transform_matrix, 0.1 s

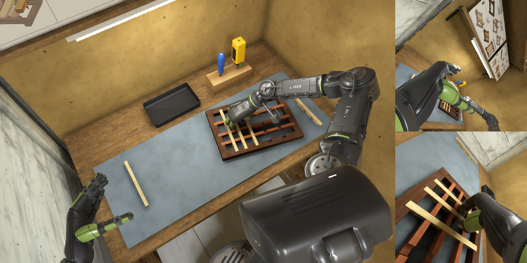R 408 -430 32, 16 -5 -99, 56 83 5, 7, tips 15 36 124, 23 58 125, 6 57 125, -10 43 56, -22 42 51. L 386 107 480, -20 -98 8, -97 21 10, 96, tips 15 12 123, 21 -106 124, 4 -106 125, -13 -107 122, -28 -104 102. Base. Camera 95 140 1078, 35 -37 -86, -80 -60 -6
right matrix: -0.814 0.559 0.156 0.408 0.559 0.828 -0.050 -0.430 -0.157 0.046 -0.987 0.032; gripper: 0.007; thumb: 0.015 0.036 0.124; index: 0.023 0.058 0.125; middle: 0.006 0.057 0.125; ring: -0.010 0.043 0.056; little: -0.022 0.042 0.051
left matrix: 0.113 -0.972 -0.205 0.386 0.062 0.212 -0.975 0.107 0.992 0.097 0.084 0.480; gripper: 0.096; thumb: 0.015 0.012 0.123; index: 0.021 -0.106 0.124; middle: 0.004 -0.106 0.125; ring: -0.013 -0.107 0.122; little: -0.028 -0.104 0.102
base: 0.000 0.000 0.000

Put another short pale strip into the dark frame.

right matrix: -0.815 0.559 0.154 0.408 0.559 0.828 -0.050 -0.430 -0.155 0.045 -0.987 0.030; gripper: 0.000; thumb: 0.015 0.039 0.123; index: 0.023 0.056 0.125; middle: 0.006 0.055 0.124; little: -0.021 0.042 0.051
left matrix: 0.112 -0.972 -0.205 0.387 0.062 0.212 -0.975 0.107 0.992 0.096 0.084 0.479
